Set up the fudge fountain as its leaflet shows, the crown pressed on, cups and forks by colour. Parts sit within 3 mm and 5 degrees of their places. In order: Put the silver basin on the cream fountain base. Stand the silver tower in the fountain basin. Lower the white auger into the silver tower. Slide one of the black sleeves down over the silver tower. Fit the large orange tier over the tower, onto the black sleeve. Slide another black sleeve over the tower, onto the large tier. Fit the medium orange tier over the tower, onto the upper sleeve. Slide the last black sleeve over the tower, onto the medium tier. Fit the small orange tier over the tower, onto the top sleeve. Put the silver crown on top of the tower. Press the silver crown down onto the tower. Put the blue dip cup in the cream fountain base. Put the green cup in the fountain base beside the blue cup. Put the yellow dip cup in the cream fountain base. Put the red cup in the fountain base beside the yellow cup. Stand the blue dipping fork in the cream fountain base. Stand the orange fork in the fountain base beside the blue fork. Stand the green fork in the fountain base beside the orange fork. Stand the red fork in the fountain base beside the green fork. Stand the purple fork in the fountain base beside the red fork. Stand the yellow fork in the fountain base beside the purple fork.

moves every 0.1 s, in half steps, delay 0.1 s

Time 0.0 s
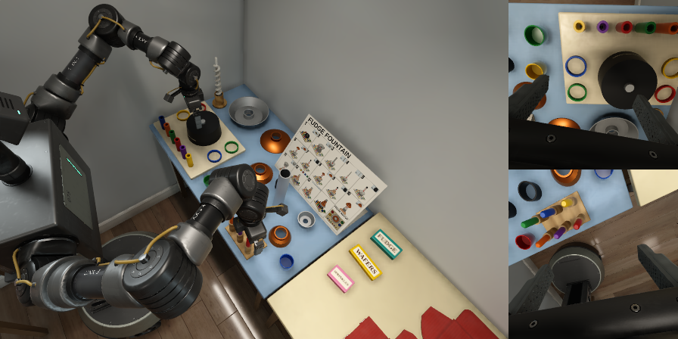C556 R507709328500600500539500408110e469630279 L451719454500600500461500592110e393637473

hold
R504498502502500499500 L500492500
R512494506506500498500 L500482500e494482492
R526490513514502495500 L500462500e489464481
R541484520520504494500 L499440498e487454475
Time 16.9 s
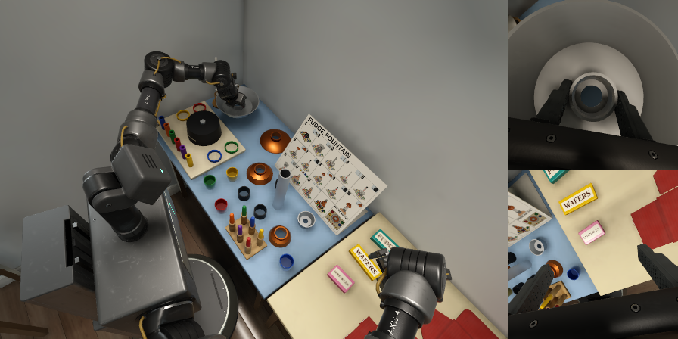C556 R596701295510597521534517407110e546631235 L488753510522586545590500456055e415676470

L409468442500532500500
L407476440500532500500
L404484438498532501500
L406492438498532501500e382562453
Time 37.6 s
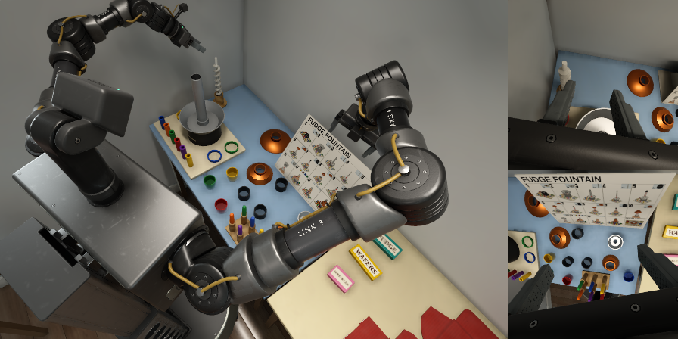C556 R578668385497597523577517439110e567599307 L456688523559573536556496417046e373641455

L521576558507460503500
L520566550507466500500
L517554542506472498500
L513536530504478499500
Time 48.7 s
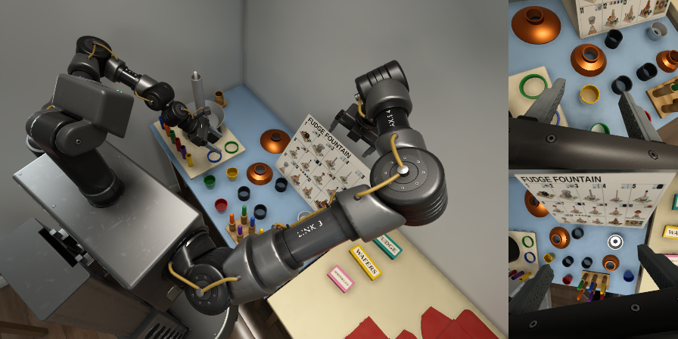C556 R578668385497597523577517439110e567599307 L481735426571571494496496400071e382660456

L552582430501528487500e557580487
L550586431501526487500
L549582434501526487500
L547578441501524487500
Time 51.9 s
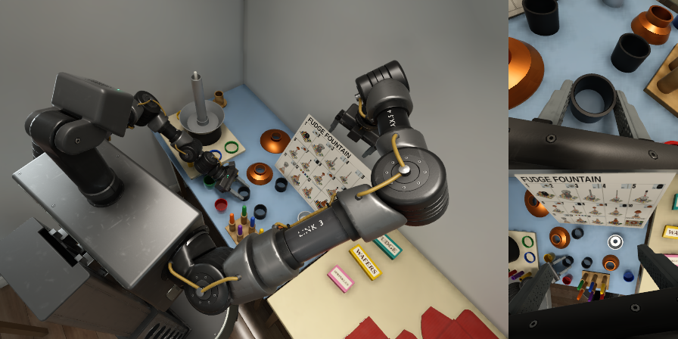C556 R578668385497597523577517439110e567599307 L504778400575559469463499407052e408696441

hold
L500486500
L498468504502498499500
L491440518502490499500
L481418533500482500500
L473404548500478500500
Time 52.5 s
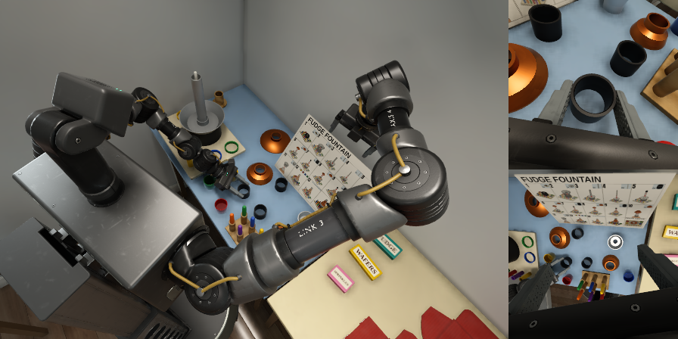C556 R578668385497597523577517439110e567599307 L503770403576559474467500406052e403690445

L468402556500478500500
L466402563500476500500e441430534
L464404564500476500500e440428529
L463404567500476500500e438430523
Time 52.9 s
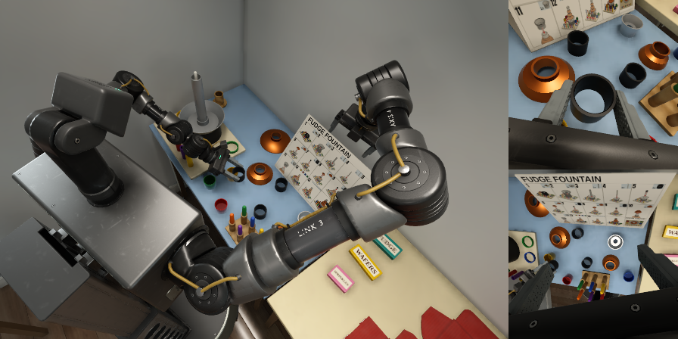C556 R578668385497597523577517439110e567599307 L496750414580559486483500401052e391676452

L462406565500476500500e439430518
L460406569500474500500
L460408569500476500500
L460408569500476500500
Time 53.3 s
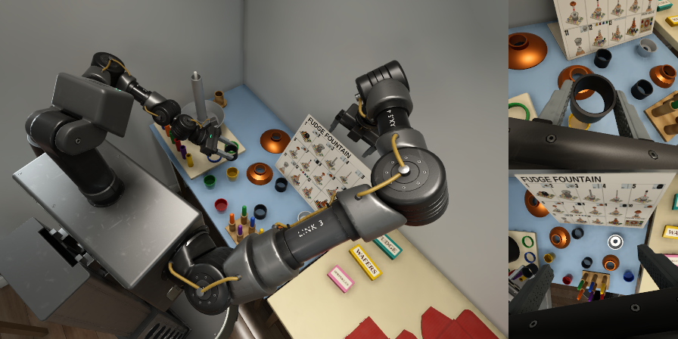C556 R578668385497597523577517439110e567599307 L488731428581559500500500400052e378662455

L460408572500476500500
L460410572500474500500e449428494
L460410572500474500500e453424491
L458412573500476500500
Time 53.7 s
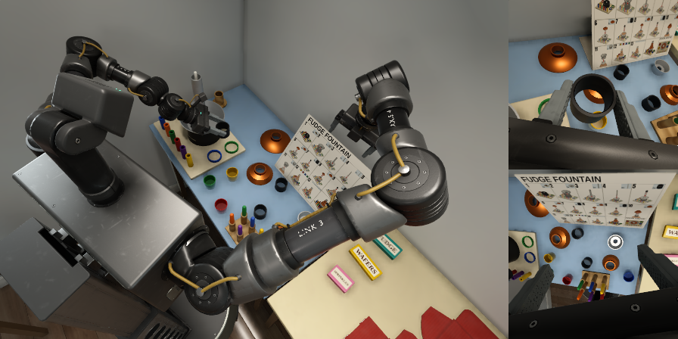C556 R578668385497597523577517439110e567599307 L480712442580559514517500402052e367648454

L456412574500476500500
L456414574500476500500
L456416577501474502500
L454416581501474502500
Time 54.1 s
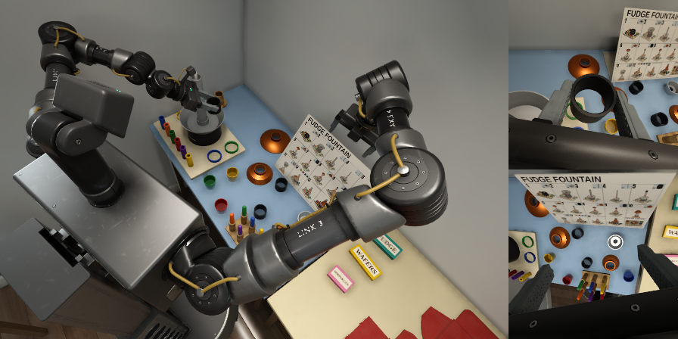C556 R578668385497597523577517439110e566599307 L471695457576559527534500406052e357637451

L454418581500474500500e465456481
L453422583500476500500e469458480
L450432583500476500500
L453450579500478500500
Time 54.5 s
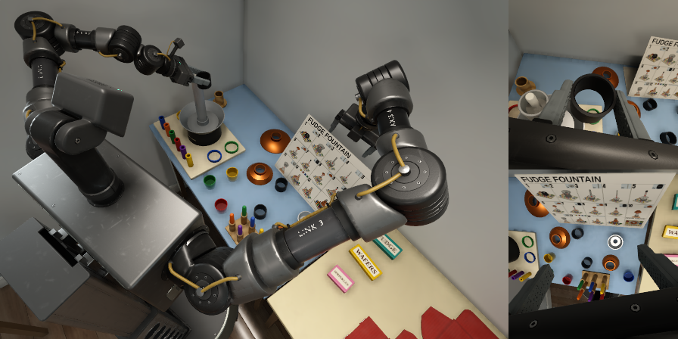C556 R578668385497597523577517439110e567599307 L461679474570559540549500413052e350629447

L458472570501480502500
L469510550501484502500
L482542530500488500500
L492556513
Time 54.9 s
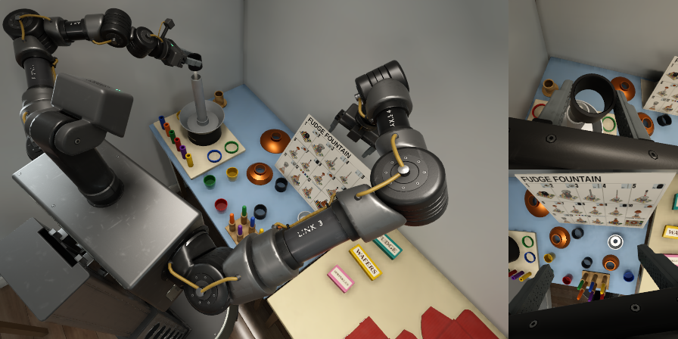C556 R578668385497597523577517439110e567599307 L454676486564559549560500420052e347631446

L498550504
L500536500
L499524498
L500512500
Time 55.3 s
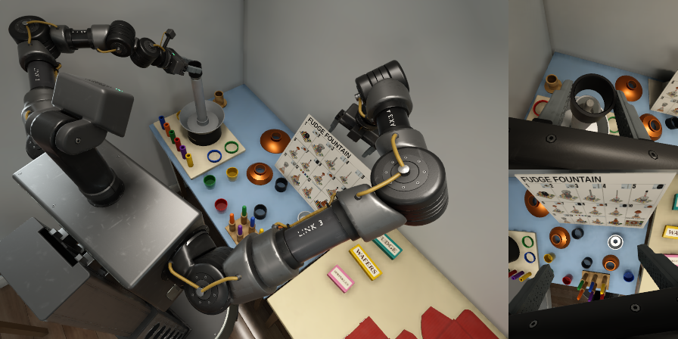C556 R578668385497597523577517439110e567599307 L453685487564559550561500421052e347635447

hold
hold
hold
L501506497
L499512496
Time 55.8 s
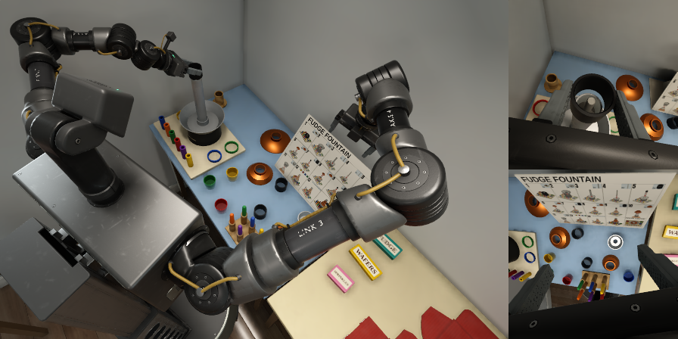C556 R578668385497597523577517439110e567599307 L453686487564559550561500421052e347636447

L501522497
L500532500500498500500e505508504
L500552500e506518505
L499570498e503528505
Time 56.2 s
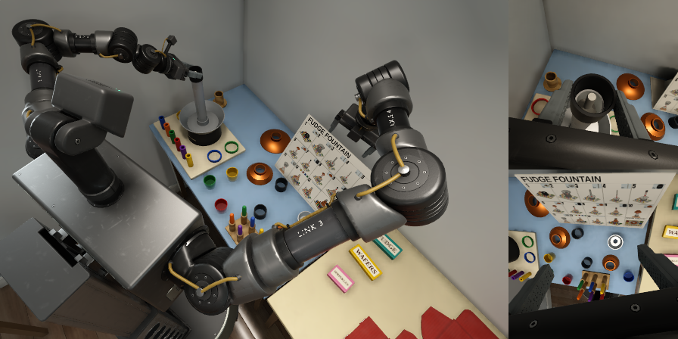C556 R578668385497597523577517439110e567599307 L453691487563559550562500422052e348638447

L497592499
L498602501
L498608501
L499606498
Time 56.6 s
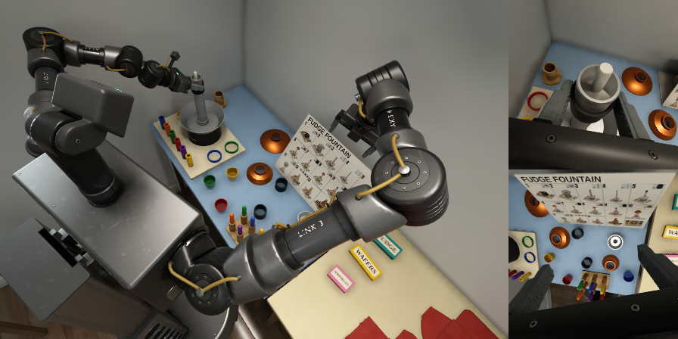C556 R578668385497597523577517439110e567599307 L453710487563559550562500422052e350647449

L499608498e517552507
L499606498e525550507
L497596499
L497584499
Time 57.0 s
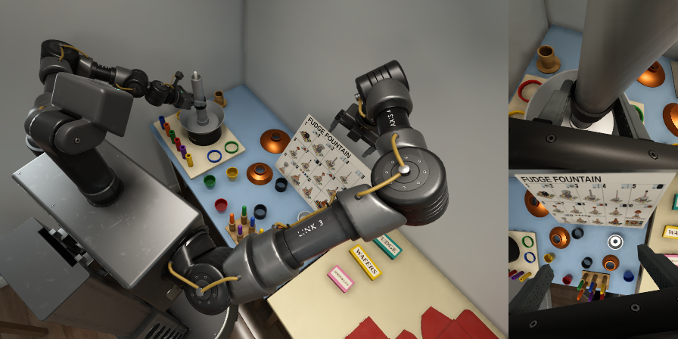C556 R578668385497597523577517439110e567599307 L453732487563559550562500422052e354658450

L500568500
L500552500
L500536500
L499522498
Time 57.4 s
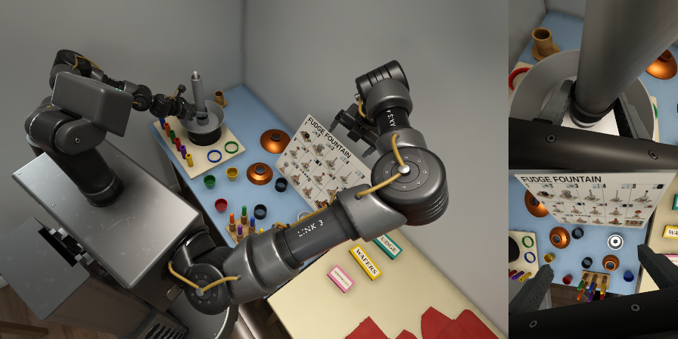C556 R578668385497597523577517439110e567599307 L453745487563559550562500422052e357665450

hold
hold
hold
L500500500500500500516
hold
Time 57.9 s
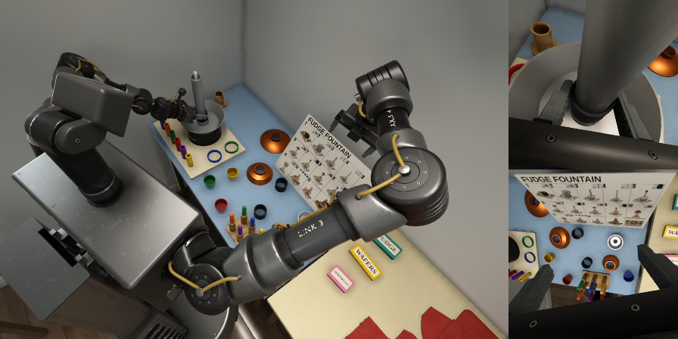C556 R578668385497597523577517439110e567599307 L453747487563559550562500422052e358666450

hold
hold
hold
hold
L497494495
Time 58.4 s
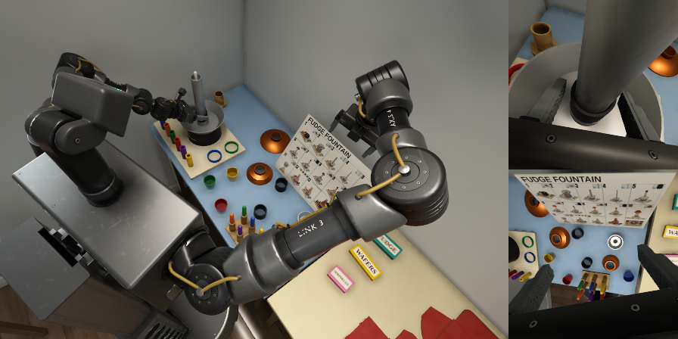C556 R578668385497597523577517439110e567599307 L453747487563559550562500422068e358666450

L489486491
L476472480
L464456469
L470448450
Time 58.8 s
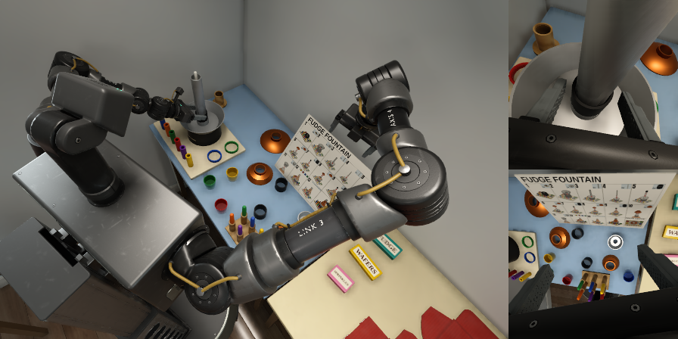C556 R578668385497597523577517439110e567599307 L449742483563559550562500422068e352663449

L492450432e473476492
L524456418
L547460414
L572462421
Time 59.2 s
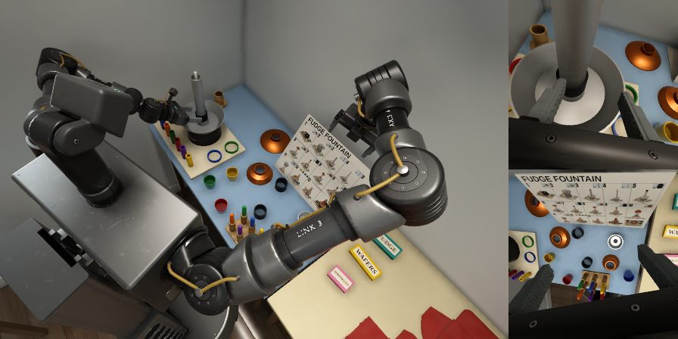C556 R578668384497597523577517439110e567599307 L451732468563559550562500422068e350660449

L588462437e594482534
L600464465
L607468496
L607472528
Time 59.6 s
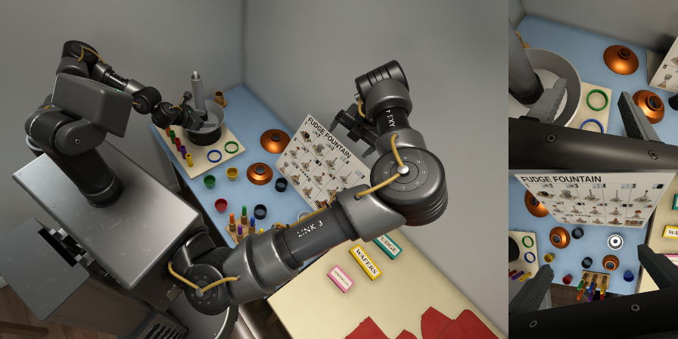C556 R578668385497597523577517438110e567599307 L470725460564559550562500422068e372655455

L602474549
L592476563e584470505
L588480571
L581480568
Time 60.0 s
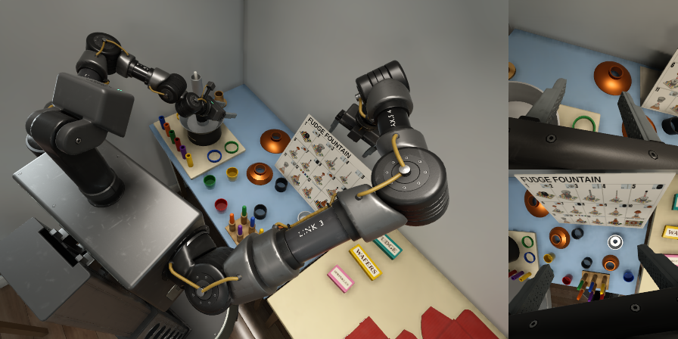C556 R578667385497597523577517439110e567598307 L490720472563559550562500422068e390650456

L570486556
L555486540
L536490521
L520494508
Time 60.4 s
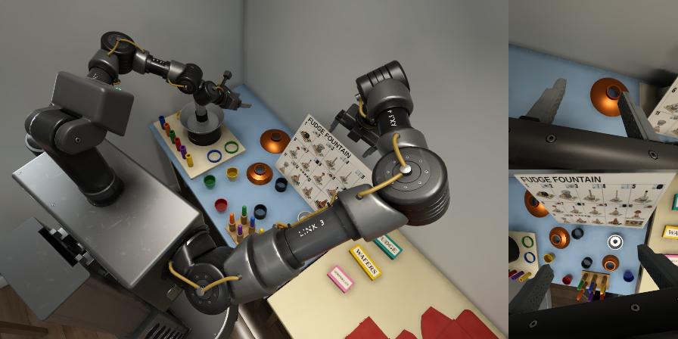C556 R578668385497597523577517438110e567598307 L502718481563559550562500422068e400649455

hold
hold
hold
hold
R500504500e497504499 L500502500e503500501
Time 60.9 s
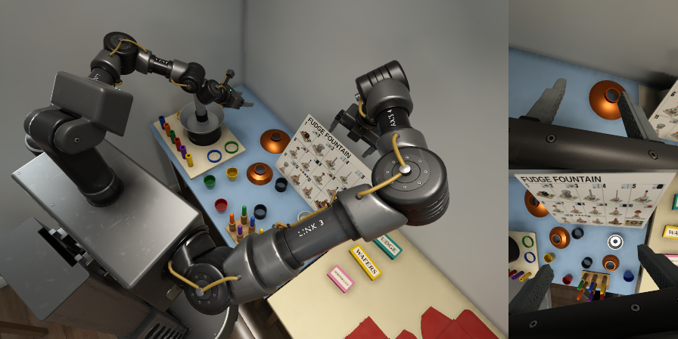C556 R578668385497597523577517439110e567598307 L503717481563559550562500422068e401649455

R500514500e497514499 L500512500e503508501
R500526500e498528501 L500526500e503524501
R500540500e502540499 L500542500e502540499
R500554500e504550499 L500554500e502552499
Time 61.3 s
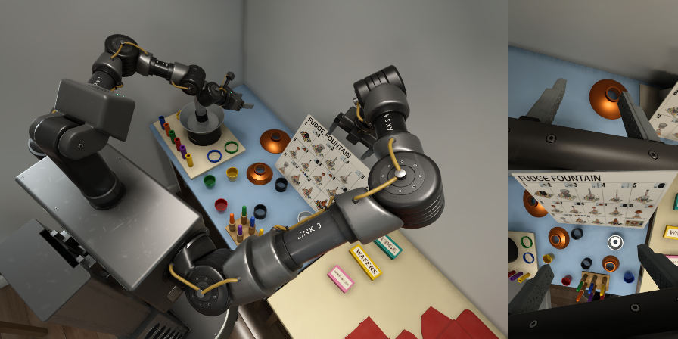C556 R578673385497597523577517439110e567603307 L503722481563559550562500422068e401654455

R500558500e504552499 L500558500e502554499
R500550500e502548499 L500550500e500550500
R500542500e500544500 L500542500e500544500
R499542498e500544500 L497540499e500544500
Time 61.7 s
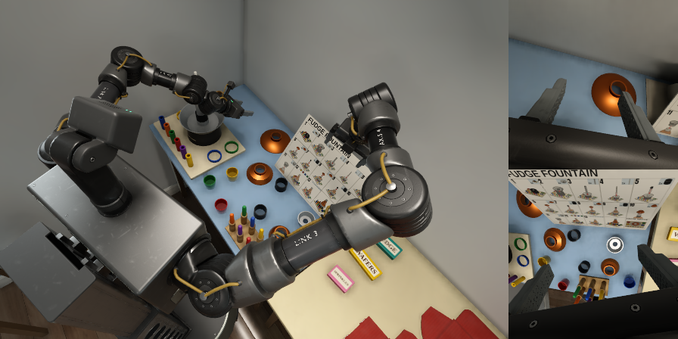C556 R578683385497597523577517439110e567613307 L504733481563559550562500422068e401664455

R499542498e500544500 L497542499e500544500
R500544500e500544500 L500544500e500544500
R500542500e500542500 L500542500e502544499
R500540500e500542500 L500542500e502542499
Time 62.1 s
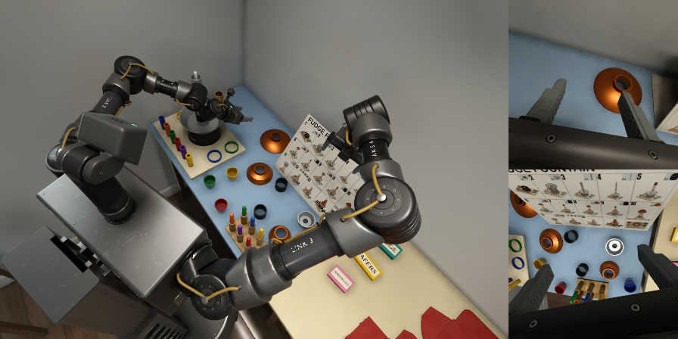C556 R578692385497597523577517439110e567622307 L503742481563559550562500422068e401673455

R500542500e500542500 L500542500e500542500
R500540500e500540500 L500540500e502540499
R500532500e497536499 L500532500e500534500
R499518498e494524499 L500518500e500524500
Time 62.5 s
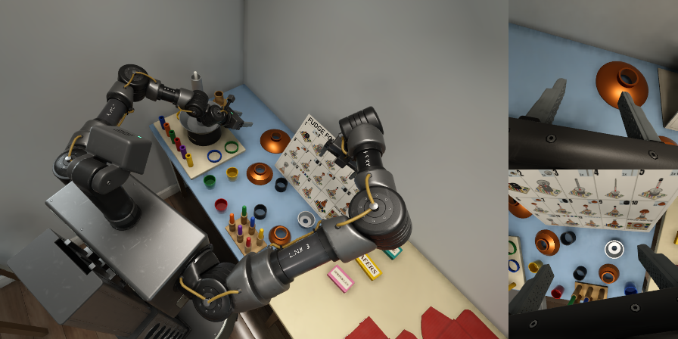C556 R578700385497597523577517438110e567630307 L503750481563559550562500422068e401681455

hold
L499498498
hold
hold
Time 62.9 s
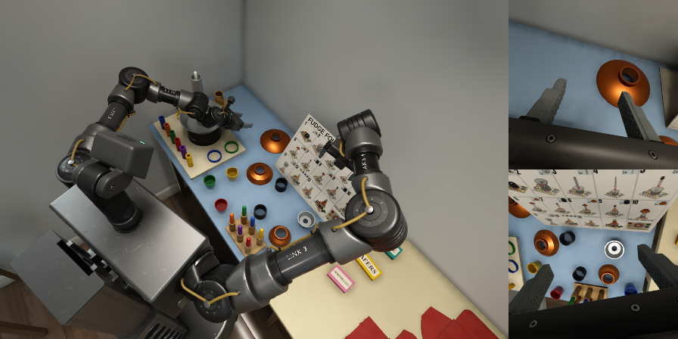C556 R578700384497597523577517439110e567631307 L503750481563559550562500422068e401682455

hold
L504490499502500499508
L510478498
L533476492503500498500
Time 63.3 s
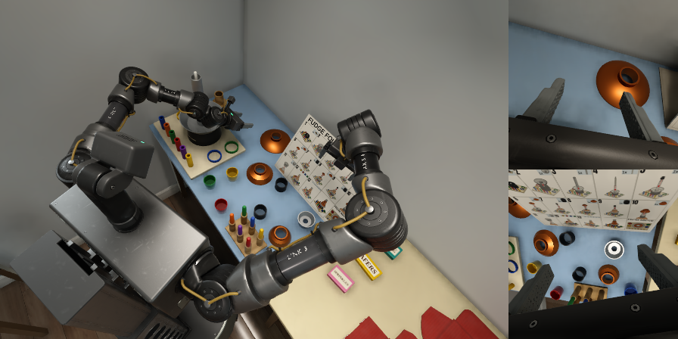C556 R578701385497597523577517439110e567631307 L504748481564558551562500422076e401681455

R500500500 L560486488504500495500
L583510486505500494500
L596532484507500493500
L597552486507500493500
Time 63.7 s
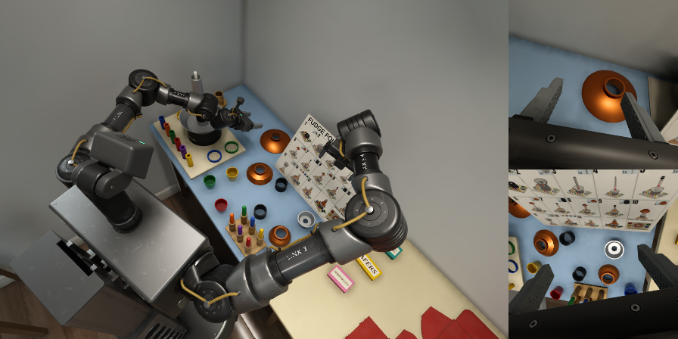C556 R578701385497597523577517438110e567631307 L519749478566554552562501421076e415685452

L590558489506500491500
L576558494506500491500
L558552499505500494500
L536538502504500495500
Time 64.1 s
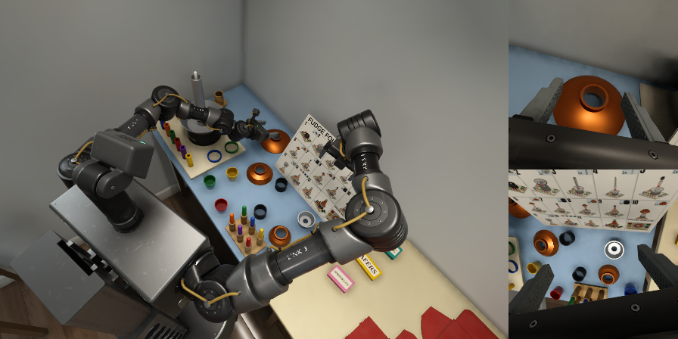C556 R578701385497597523577517439110e567631307 L535760477568549554562500422076e430696445

L518526505
L507512503
L501506502502500499500
hold
